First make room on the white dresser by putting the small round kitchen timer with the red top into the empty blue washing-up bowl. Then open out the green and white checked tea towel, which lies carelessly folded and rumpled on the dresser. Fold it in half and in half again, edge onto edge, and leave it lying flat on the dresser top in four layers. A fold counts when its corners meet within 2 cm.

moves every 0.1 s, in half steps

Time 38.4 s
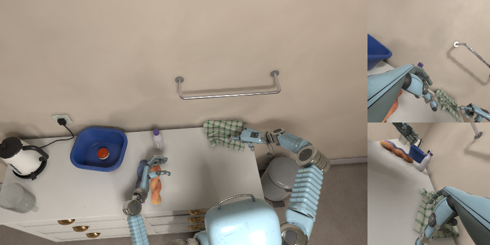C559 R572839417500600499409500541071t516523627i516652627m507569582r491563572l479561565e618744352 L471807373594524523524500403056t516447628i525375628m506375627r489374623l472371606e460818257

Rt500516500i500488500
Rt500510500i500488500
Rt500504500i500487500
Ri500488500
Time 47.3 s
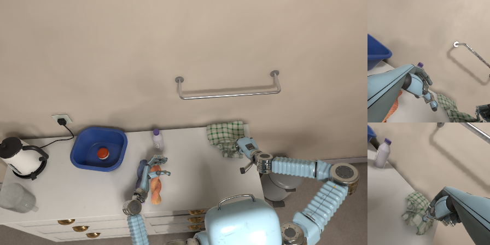C559 R563815397500600501470499595000t518579626i518595626m507566581r491564558l478562551e642744334 L471807373594524523524500403056t516447628i525375628m506375627r489374623l472371606e460818257

hold
R500498500
R500500500498500500500
hold
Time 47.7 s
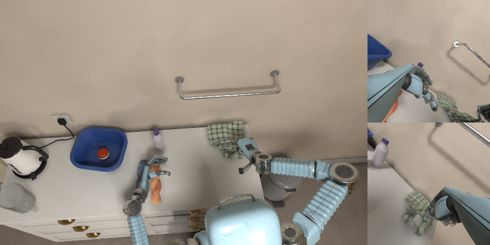C559 R563814397500600500472500596000t518579626i518595626m507566581r491564558l478562551e642744334 L471807373594524523524500403056t516447628i525375628m506375627r489374623l472371606e460818257

hold
hold
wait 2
R496486501502500500500
R491470502504500501500
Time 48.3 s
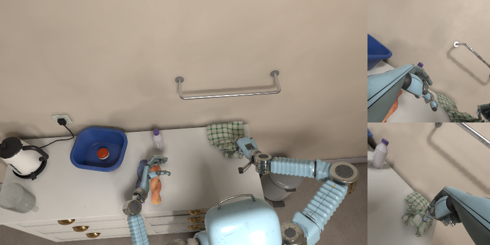C559 R562812397500600501472499596000t518579626i518595626m507566581r491564558l478562551e641743334 L471807373594524523524500403056t516447628i525375628m506375627r489374623l472371606e460818257

R485446503508500502500e498478502
R478426505512500503500e495470503
R476410507514500503500e495462503 Le507502504
R474402507515500505500e495464503
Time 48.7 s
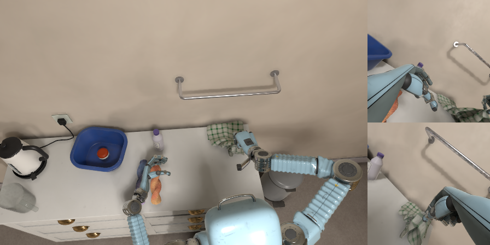C559 R558796399497599510472490596000t518579626i518595626m507566581r491564558l478562551e641737335 L471808373594524523524500403056t516447628i525375628m506375627r489374623l472371606e460818257

R472398508515500505500e491462502 Le502504500
R470398506516500503500e489462506
R472398504516500503500e489464504
R473398502515500505500e489462502
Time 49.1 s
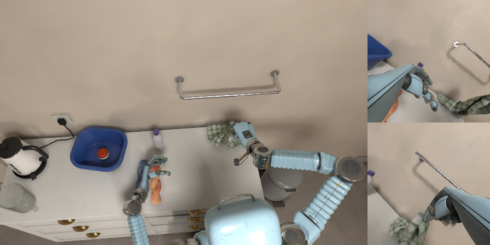C559 R552776400494598520473479594000t518579626i518595626m507566581r491564558l478562551e639729335 L471807373594524523524500403056t516447628i525375628m506375627r489374623l472371606e461818257

R476398499515500505500e490462500
R478398497516500503500e488462499
R479396495514500503500e488460497
R479396491513500505500e486462497
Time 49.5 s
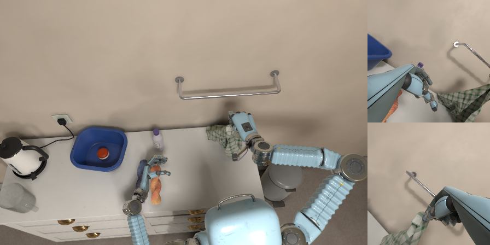C559 R546750400491594532474467591000t518579626i518595626m507566581r491564558l478562551e636720335 L471808373594524523524500403056t516447628i525375628m506375627r489374623l472371606e461819257

R480398487514502503500e486460497
R483396484512502503500e485456495
R483396482512500503500e487460493
R486398481512500503500e486460491
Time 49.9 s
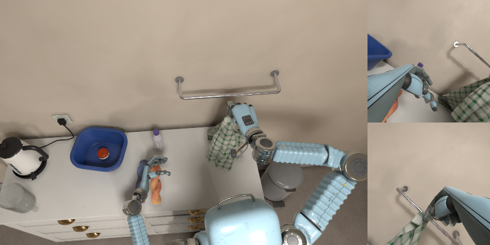C559 R542727397489591540475458587000t518579626i518595626m507566581r491564558l478562551e633711334 L471807373594524523524500403056t516447628i525375628m506375627r489374623l472371606e461818257

R486398479514502503500e486460491
R486398479513502505500e484462490
R486396479511500505500
R486396479512500503500
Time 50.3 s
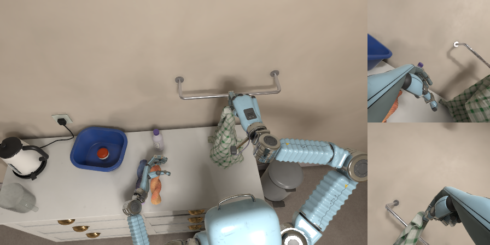C559 R540708393487587548477451584000t518579626i518595626m507566581r491564558l478562551e629703332 L471808373594524523524500403056t516447628i525375628m506375627r489374623l472371606e461819257

R486398479514502503500
R486398479514502503500
R486398479512500503500e474460488
R488400479512500503500e474460486
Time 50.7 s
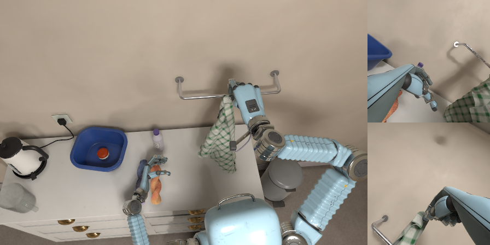C559 R536682389486582556479442579000t518579626i518595626m507566581r491564558l478562551e623695330 L471807373594524523524500403056t516447628i525375628m506375627r489374623l472371606e461819257

R488406479513502505500e474466490
R490416481511502505500e473472492
R490438488508500502500e481480494
R495462493506500501500
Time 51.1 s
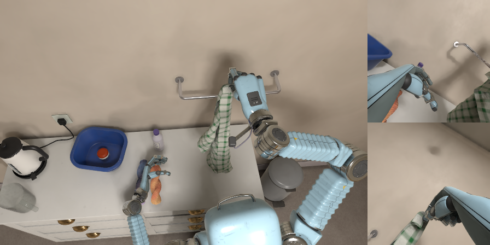C559 R534666385485578561481437575000t518579626i518595626m507566581r491564558l478562551e618688328 L471807373594524523524500403056t516447628i525375628m506375627r489374623l472371606e461819257

R499482496
hold
hold
hold
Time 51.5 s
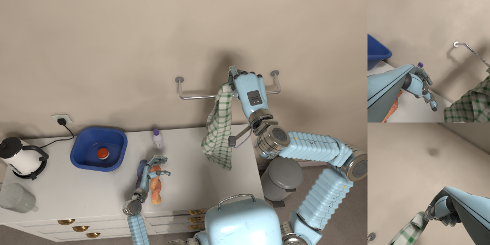C559 R534665385484577562481436575000t518579626i518595626m507566581r491564558l478562551e617687328 L471807373594524523524500403056t516447628i525375628m506375627r489374623l472371606e461819257

hold
hold
hold
hold
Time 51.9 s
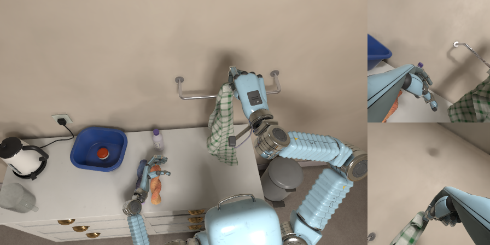C559 R534665385484577562481436574000t518579626i518595626m507566581r491564558l478562551e617688328 L471807373594524523524500403056t516447628i525375628m506375627r489374623l472371606e461819257

hold
hold
hold
hold
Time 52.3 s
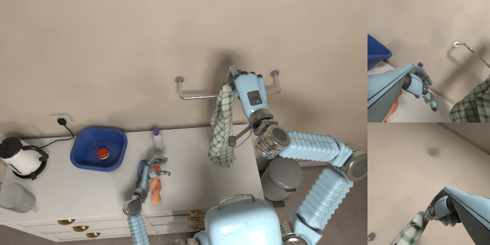C559 R534665385484577562481436574000t518579626i518595626m507566581r491564558l478562551e617688328 L471807373594524523524500403056t516447628i525375628m506375627r489374623l472371606e461819257

hold
hold
hold
hold
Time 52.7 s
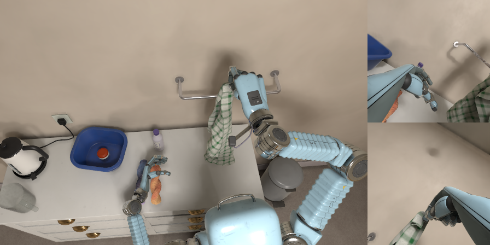C559 R534665385484577562481436574000t518579626i518595626m507566581r491564558l478562551e617688328 L471807373594524523524500403056t516447628i525375628m506375627r489374623l472371606e461819257

hold
hold
hold
hold
